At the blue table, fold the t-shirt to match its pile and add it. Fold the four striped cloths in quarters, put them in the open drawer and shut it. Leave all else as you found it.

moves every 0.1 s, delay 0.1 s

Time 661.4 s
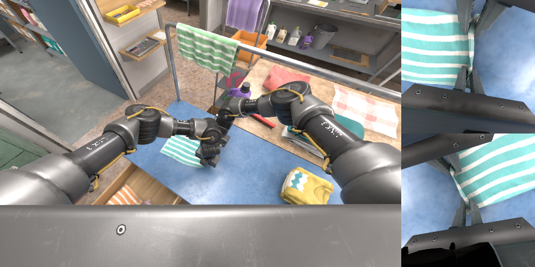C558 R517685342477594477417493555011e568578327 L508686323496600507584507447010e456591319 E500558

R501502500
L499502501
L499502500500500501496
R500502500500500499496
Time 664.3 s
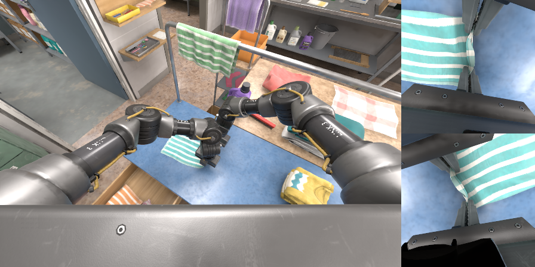C558 R517685342476594476417493556003e568578327 L508686323496600507584507446003e456591319 E500558

R500502500
hold
L500501500
hold
L500502500
hold
hold
hold
hold
hold
hold
hold
hold
hold
hold
hold
hold
hold
hold
L500501500
hold
L500502500
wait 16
L500501500
hold
L499502500
hold
hold
L500502500500500500500
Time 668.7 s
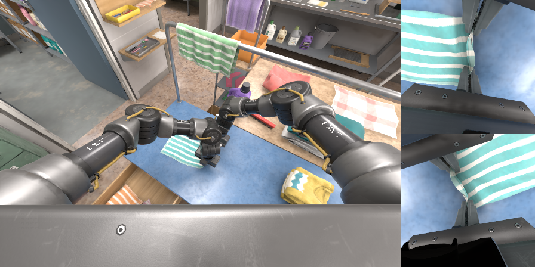C558 R517685342476594476417493556003e568578327 L508686323496600507584507447003e456591318 E500558

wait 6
R500498500500498498497 L499498500500498499500
R500495499499496497500 L498494500499497497500
R498493499499494497500 L497491501499496496500
R498491500499493496504 L496489501499495496500
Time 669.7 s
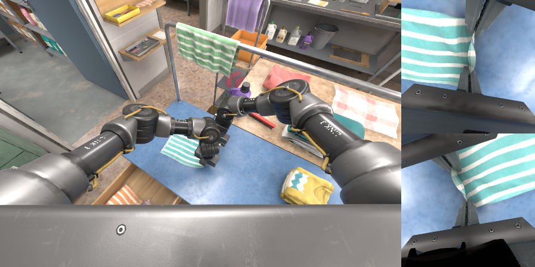C558 R517684341480595475415496553003e566577327 L507684322498600506586505449003e454591319 E500558

R497490499500494496500 L496489500499495496500
R497489498500495496500 L496488500499496497500
R497489498 L495489500500499498500
R496488500501501499500 L495489501501501498500
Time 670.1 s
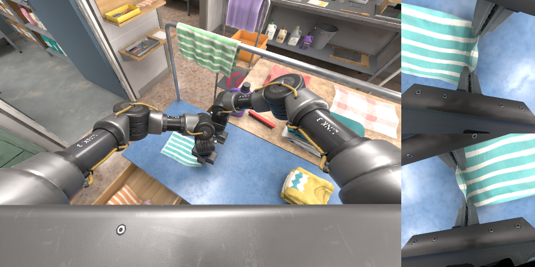C558 R516680341487595473411500546003e562573328 L506680323503600505589500454003e448590320 E500558

R496489500502503499500 L494490501502502499500
R496490499 L495489500502503499500
R496490499501502499500 L495490500
R496491500501502499500 L494491501501502499500
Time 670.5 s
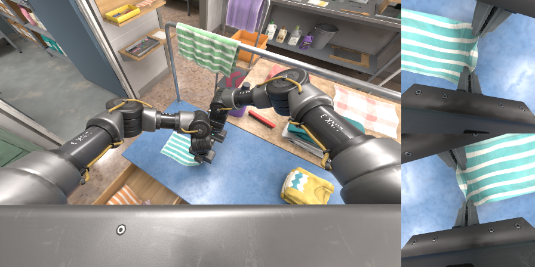C558 R514675341487596475412501548003e562570329 L504675323505600508587500451003e444587322 E500558

R496493500501502499500 L495493501501502500500
R496495500501502499500 L496494501501502500500
hold
L499499500
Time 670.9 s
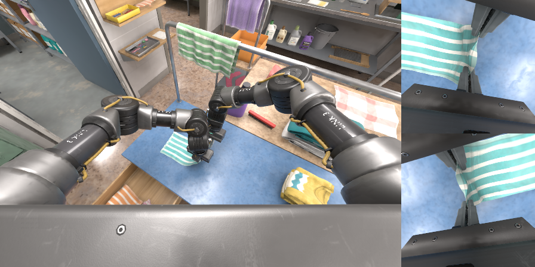C558 R512673341488597477414501551003e563568330 L502672323505599509586500449003e441586323 E500558

hold
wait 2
R498494500 L498495500500501499500e498491504
R496489500501502500500 L495490501501502499500e495485507
R494486500 L493486501e494481508
